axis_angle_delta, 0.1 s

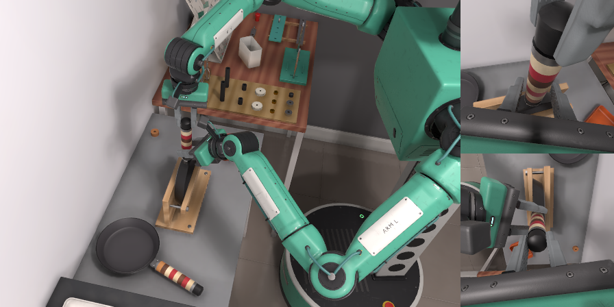R 690 15 351, 0 0 -100, 99 -11 0, 27. L 689 14 247, 66 -49 -57, -59 -80 1, 42. Base. Camera 660 837 1145, -8 -66 -74, -100 5 6

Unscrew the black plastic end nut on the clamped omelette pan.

right position: 0.0 0.0 0.1; rotation: 0.00 -0.01 1.00 28.7; gripper: 0.0
left position: 0.0 0.0 0.0
base: 0.0 0.0 0.0
